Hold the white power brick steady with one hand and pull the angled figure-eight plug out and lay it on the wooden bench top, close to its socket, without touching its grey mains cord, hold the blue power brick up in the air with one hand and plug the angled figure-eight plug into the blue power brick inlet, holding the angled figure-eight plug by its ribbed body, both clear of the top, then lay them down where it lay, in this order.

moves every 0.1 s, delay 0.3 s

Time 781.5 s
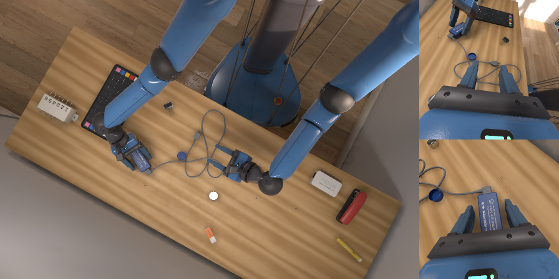C587 R433784243539572442417500444068e468704317 L502756253426556538545500589046e591708295

R495468509
R496475507
R498487504
hold
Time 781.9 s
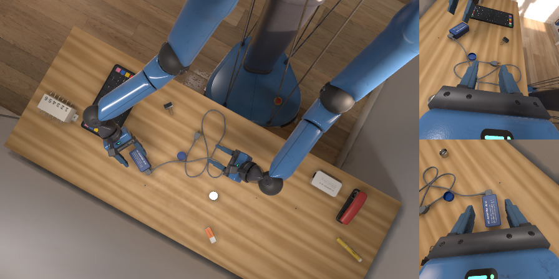C587 R430770247539572442417500444068e473708322 L503756253426556538545500589046e591708295

hold
hold
hold
hold
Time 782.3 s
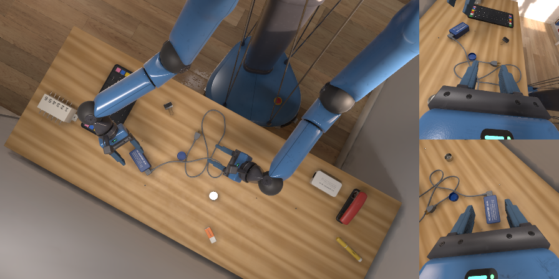C587 R429765249539572442417500444068e474709324 L502756253426556538545500589046e591708295

hold
hold
hold
hold
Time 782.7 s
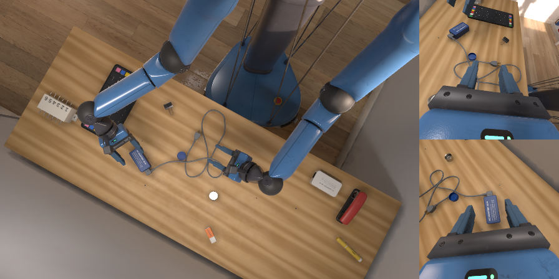C587 R430765249539572442417500444068e474709324 L502756253426556538545500589046e591708295

hold
hold
hold
hold
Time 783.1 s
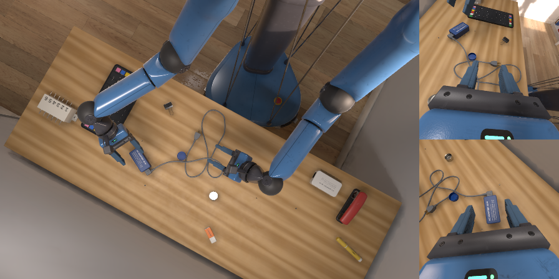C587 R430765249539572442417500444068e474709324 L502756253426556538545500589046e591708295

done
